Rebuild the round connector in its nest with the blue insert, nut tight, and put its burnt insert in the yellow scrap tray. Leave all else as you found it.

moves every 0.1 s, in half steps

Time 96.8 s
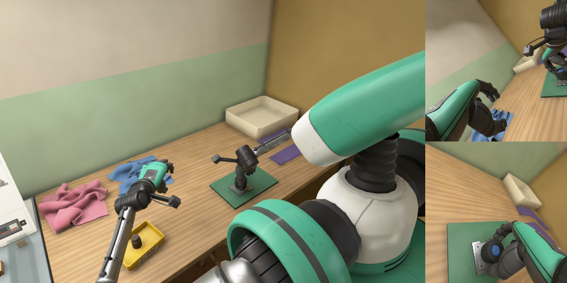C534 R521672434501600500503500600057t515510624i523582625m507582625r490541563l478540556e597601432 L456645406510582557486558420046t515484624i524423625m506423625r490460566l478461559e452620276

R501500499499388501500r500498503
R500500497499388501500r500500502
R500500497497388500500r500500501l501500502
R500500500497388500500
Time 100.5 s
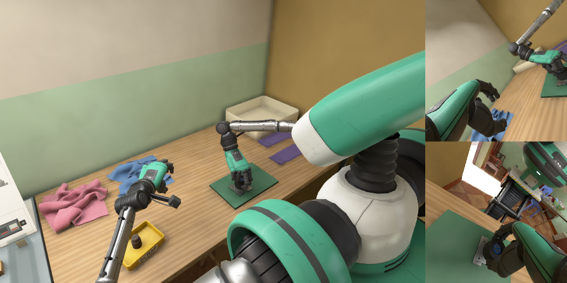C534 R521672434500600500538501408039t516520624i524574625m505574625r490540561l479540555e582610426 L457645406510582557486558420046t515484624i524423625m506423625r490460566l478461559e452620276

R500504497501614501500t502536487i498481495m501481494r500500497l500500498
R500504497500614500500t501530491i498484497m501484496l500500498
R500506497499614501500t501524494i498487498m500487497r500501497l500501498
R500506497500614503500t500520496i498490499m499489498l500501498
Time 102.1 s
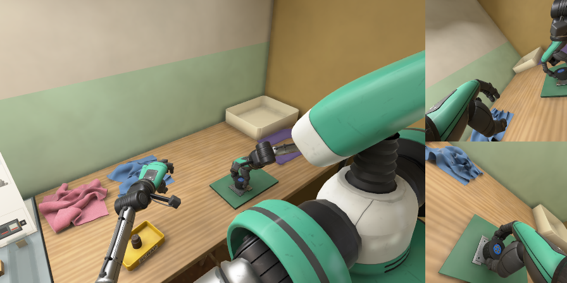C534 R521671433499600500460500592040t515520624i524574625m506575625r490543556l478542551e618621429 L457645406510582557486558420046t515484624i524423625m506423625r490460566l478461559e452620276

R501504501503614497500t501517496i498491498m500490497
R501506501501614499500t501516497m500491498
R501506499500614497500t501521495i498490498m500489497
R503506500500614497500t502531492i498486497m500485496
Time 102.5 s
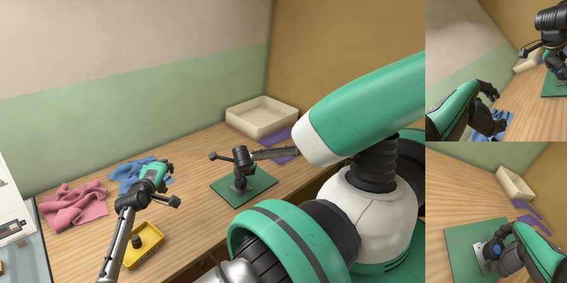C534 R521672434499600499537501593040t515519624i524574625m507575625r490543556l478542551e598628425 L457645406510582557486558419046t515484624i524423625m506423625r490460566l478461559e452620276

R504504501501614496500t504540486i498480495m499480493
R506502503503616497500t505542484i498477494m499477492
R504502501501606499500i498479494
R504502501500566500500t504540486i497480495m499480493
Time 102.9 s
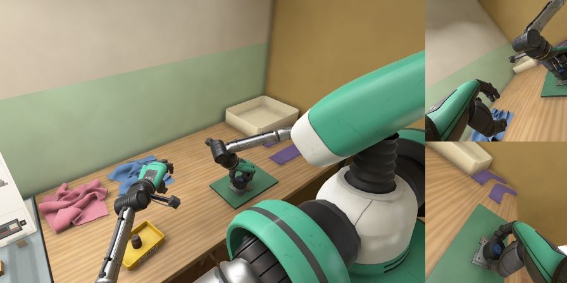C534 R521672434500600501590500544039t515520624i525572625m507574625r490543556l478542551e581610426 L456645406510582557486558420046t515484624i524423625m506423625r490460566l478461559e452620276

R503502500499526499500t504535488i497483496m499482494
Rt503530491i497486496m499485495
Rt503524494i498489498m500488497
Rt502518496i498492498m500491497
Rt501509499i499496500m500495499
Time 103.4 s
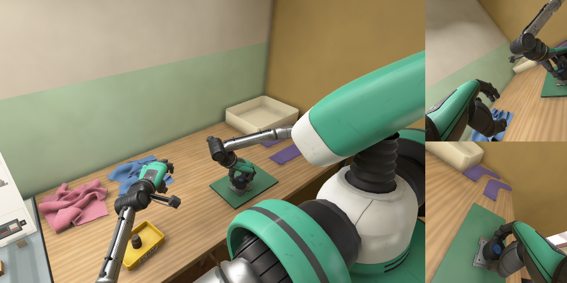C534 R521672434500600500592500539040t515519624i524573625m506574625r490543556l478542551e579608425 L456645406510582557486558420046t515484624i524423625m506423625r490460566l478461559e452620276

R503502500t499500500i500499500m500499500
Rt500499500i500501500m500501500
R501500499500498500500m500502500
R501500499500472500500t500499500i500502500m500503500
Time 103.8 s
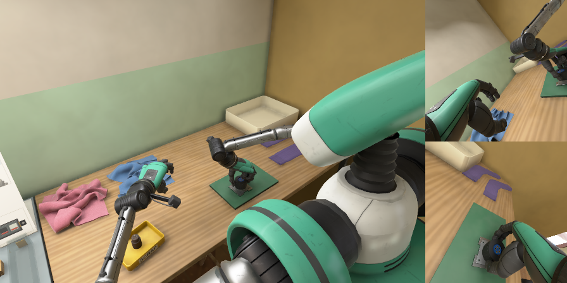C534 R521672434500600500591500541045t516516624i524574625m506576625r490543556l478542551e579608426 L456645406510582557486558420046t515484624i524423625m506423625r490460566l478461559e452620276

R500500500500430500500t500498500i500503500m500503500
R503500500499398499500t499492500i500509500m500508500r500500503l500500502
R503500500499388499500t499494500i500507500m500506500r500498506l500499503
R501500499497386500500t500497500m500503500r500496505l501497504
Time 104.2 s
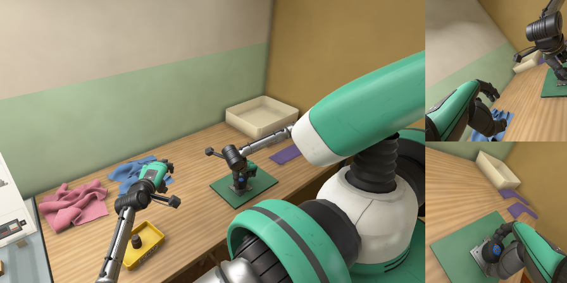C534 R521672434500600500545500590058t515510624i524582625m506583625r490542560l478541554e588604430 L457645406510582557486558420046t515484624i524423625m506423625r490460566l478461559e452620276

R501500499497388500500t500501500r500498505l501498505
R501500499497388500500r500501503l500500503
R501500499499388501500r500501503l500500503
R501500499499386501500i499500500r500500502
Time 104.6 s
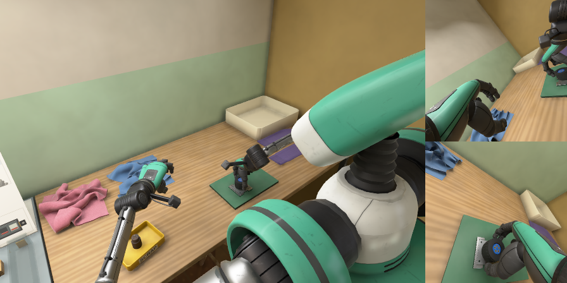C534 R521672434501600500468500595057t515511624i524582625m506583625r490541564l478539558e605599433 L456645406510582557486558420046t515484624i524423625m506423625r490460566l478461559e452620276

R501500499499386501500
R501500499499388501500r500499501l501500501
R501500499496388501500
R500498500496394501500
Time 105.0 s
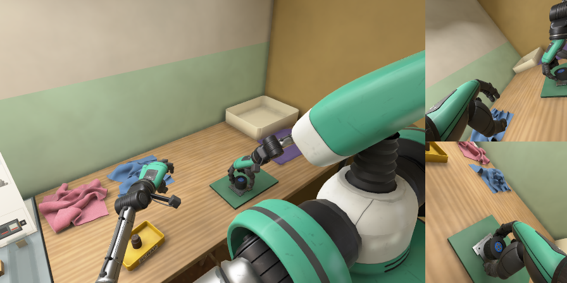C534 R521672433502600500410501543057t515511624i523582625m506582625r490540566l479539559e622597432 L457645406510582557486558420046t515484624i524423625m506423625r490460566l478461559e452620276

R499496504497402503500
R499498504497412503500
R497498506497418503500
R497498503496414501500
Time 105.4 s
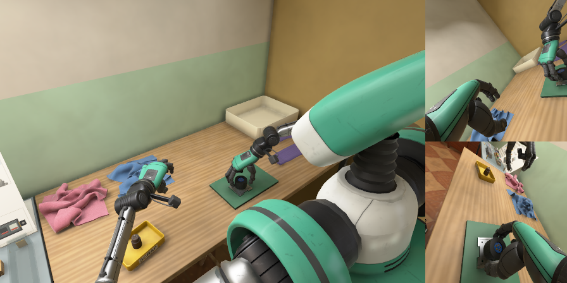C534 R521672433501600501401501483057t515511624i523582625m506582625r490540566l479539559e624595432 L456645406510582557486558420046t515484624i524423625m506423625r490460566l478461559e452620276

R499498501497400500500
R499498499497390500500
R499498499496386501500
R499496499497386500500
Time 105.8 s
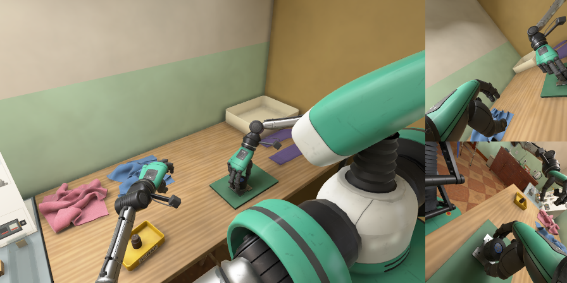C534 R521672434500600501440500420057t515511624i523582625m506582625r490540566l479539559e614604433 L457645406510582557486558419046t515484624i524423625m506423625r490460566l478461559e452620276

R497496500497386500500
R497496500499386499500
R500498500499386499500
R500498500500386497500
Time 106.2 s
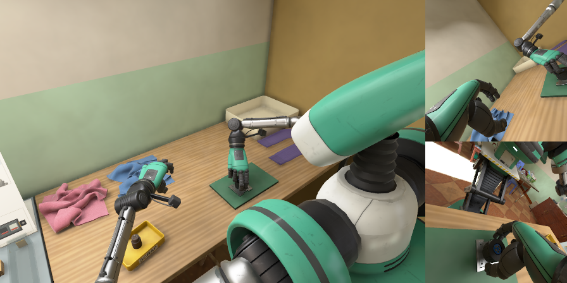C534 R521672433498600499514500401057t515511624i523582625m506582625r490540566l479539559e593608431 L456645406510582557486558419046t515484624i524423625m506423625r490460566l478461559e452620276

R500496500500386497500
R500496500501386496500
R500496500503386497500
R500498500503414497500
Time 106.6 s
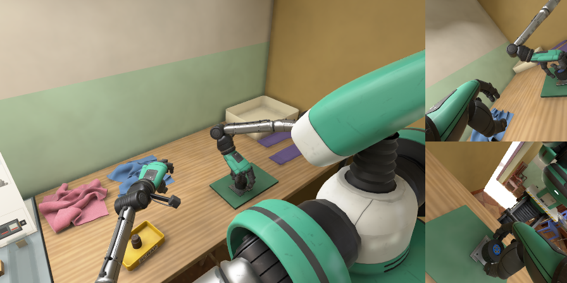C534 R521672433499600499580501440057t515511624i523582625m506582625r490540566l479539559e578607425 L456645406510582557486558420046t515484624i524423625m506423625r490460566l478461559e452620276

R500498500500456497500
hold
hold
hold
Rt500503500i500497500m500496500
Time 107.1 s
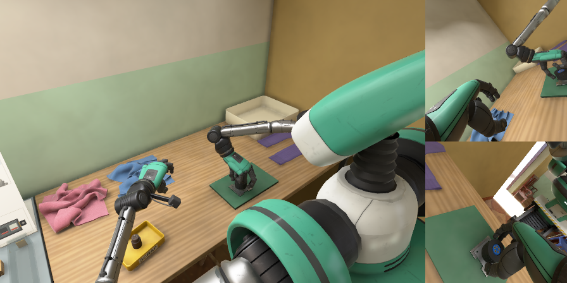C534 R521672433500600499586500449057t515511624i523582625m506582625r490540566l479539559e575606424 L456645406510582557486558420046t515484624i524423625m506423625r490460566l478461559e452620276

Rt500509500i500491500m500491500
Rt500502500i500499500m500499500
Rt501514498i500494499m500494498r500500499l500500499
Rt502529493i499487498m499488496r500500497l500500498
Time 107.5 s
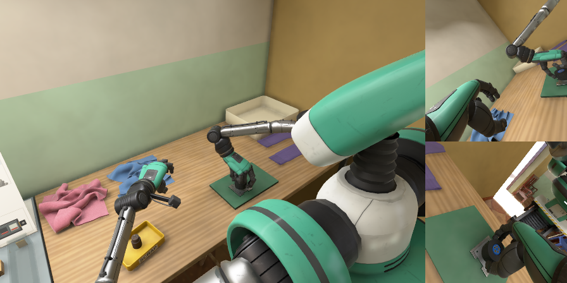C534 R521672433500600499586500449047t515516624i523578625m506577625r490540566l479539559e575606424 L456645406510582557486558420046t515484624i524423625m506423625r490460566l478461559e452620276

Rt504543484i498479495m499480493l500500497
R503500500501512501500t505542483i498481495m499481493r500500497
R501502499501550501500t505544482i498478494m500478493r500500497l501501498
R503504497500588500500r500500497l501501498
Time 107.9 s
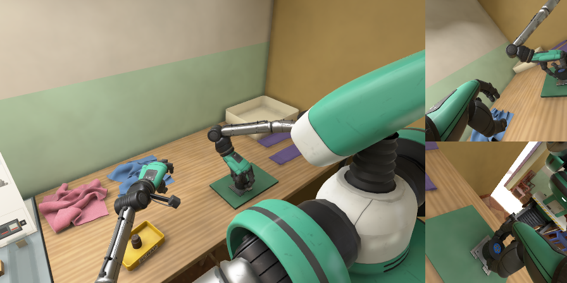C534 R521672433499600500578501438039t515521624i523574625m505574624r490540562l479539556e577607424 L456645406510582557486558420046t515484624i524423625m506423625r490460566l478461559e452620276

R501506499500608500500t505542483r500500497l501501498
R501506499500614500500t504538486i498481495m500482494r500500497l500500498
R501504499500616500500t503531491i498486497m500486496l500500498
R503506497501616501500t502524494i498490498m500490497r500501497l500500498
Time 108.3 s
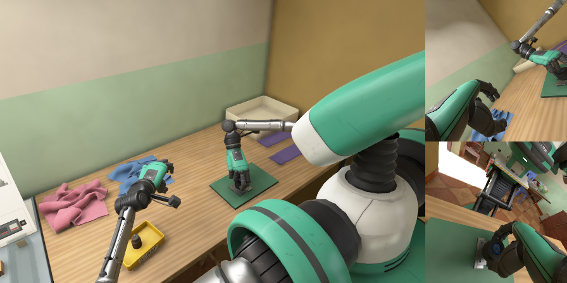C534 R521672433500600500513500401039t515519624i524573625m507574624r490540559l479540553e590612429 L457645406510582557486558420046t515484624i524423625m506423625r490460566l478461559e452620276

R500504497501614501500t502517497i498494499m499493499l500501498
R500504497501614501500t502514497i499495499m500494499
R501504499500614500500t502516497r499501499
R501504499500616503500t502524495i499491499m500491498r499502500l500501500
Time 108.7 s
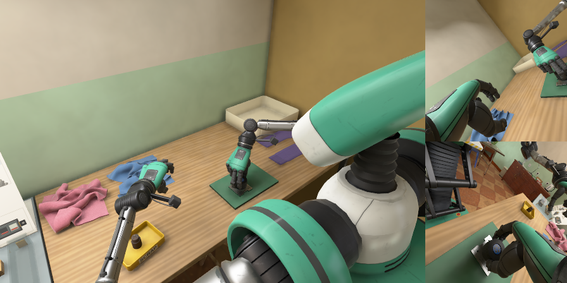C534 R521672433501600501439501420041t515518624i524573625m506574624r490541556l479541551e612615431 L457645406510582557486558420046t515484624i524423625m506423625r490460566l478461559e452620276

R500504500501616501500t504535489i498485497m499485496
R501506499501614501500t505544483i498480495m499480493r500501500
R501506499501610501500t505542484
R501504499501608501500m500480494
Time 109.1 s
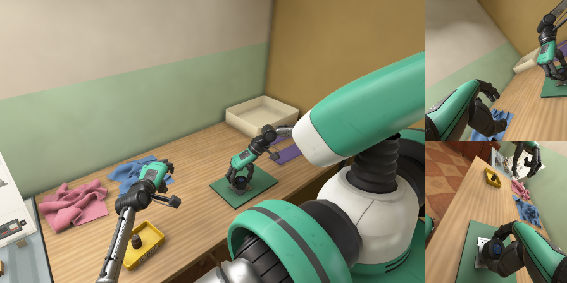C534 R521672434501600501401501486039t514520624i524573625m506574624r490543557l478542551e627612430 L457645406510582557486558420046t515484624i524423625m506423625r490460566l478461559e452620276

R500504500500610500500t505538486i497481495m500481494r500501499
R500506500500612500500t505534489i497484496m500484495
R500504500503614500500t504526493i498487498m500487497l500500499
R500504500503614500500t503522495i498490498m500489498
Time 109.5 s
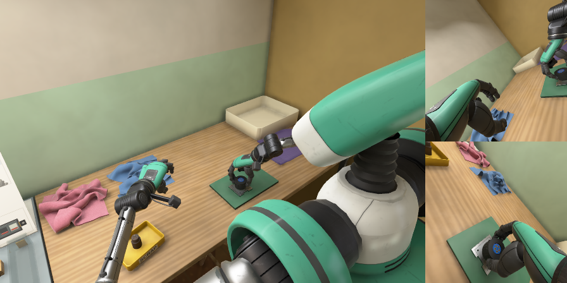C534 R521672434500600500419500558039t515520624i524574625m506574625r490543556l478542551e626616429 L457645406510582557486558420046t515484624i524423625m506423625r490460566l478461559e452620276

R499504501501616499500t502518496i498491498m500491498
R500506503501616499500t501517497i498492499m500492498
R500506503503614497500i499492499
R501504501503614497500t502526493i499488498m500489497
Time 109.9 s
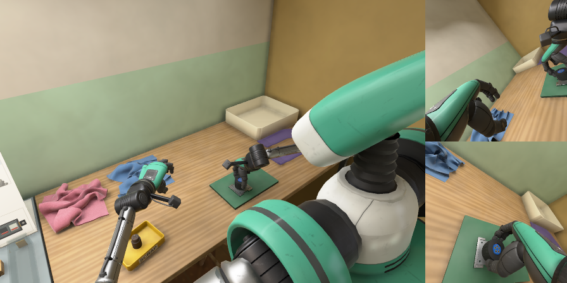C534 R521672434499600500485500599041t515518625i523573625m506573625r490543556l478542550e609624428 L457645406510582557486558420046t515484624i524423625m506423625r490460566l478461559e452620276

R500504500501614499500t503536488i498484496m500485495
R503506500501614499500t504537488i498484496m500484495
R504506501501616499500i498483496
R506504506503616497500m500482495
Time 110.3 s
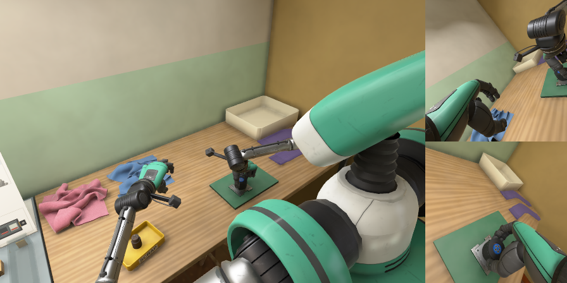C534 R521672433499600500559500581039t515519624i524573625m506574625r490543556l478542550e589617427 L457645406510582557486558420046t515484624i524423625m506423625r490460566l478461559e452620276

R504504504500612497500t504533490i498484496m500484495
R504502504499576499500t503530492i498486497m500486496
R504502504500534500500t503527493i498488498m500488497
R503504503500508500500t503525494i498489498m500489497
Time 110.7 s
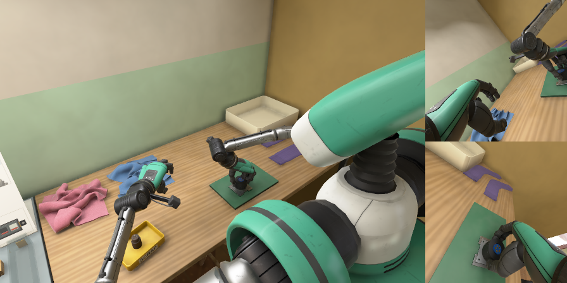C534 R521672434500600500592500540040t514519624i524573625m506574625r490543556l478542550e580609426 L456645406510582557486558420046t515484624i524423625m506423625r490460566l478461559e452620276

Rt503523495i498490498m501490497
Rt503521495i499491498
R503502503t502512498i499495499m500495499
Rt500501500i500499500m499499500
Rt500499500i500501500m499501500
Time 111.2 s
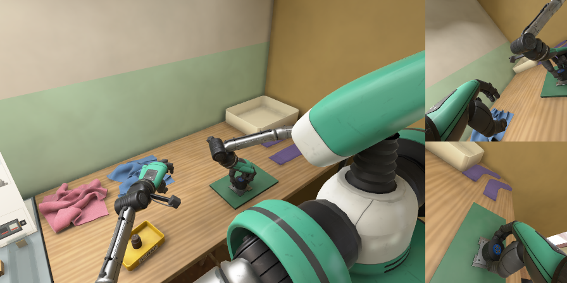C534 R521672434500600500592500539042t514517624i523573625m506574625r490543556l478542550e580609426 L456645406510582557486558420046t515484624i524423625m506423625r490460566l478461559e452620276

Ri500502500m500502500
R501502501500480500500t500499500i500503500m500503500
R501502501500438500500t500499500i500503500m500503500
R503500500499404499500t501493500i500508500m500508500r500499502l500499501
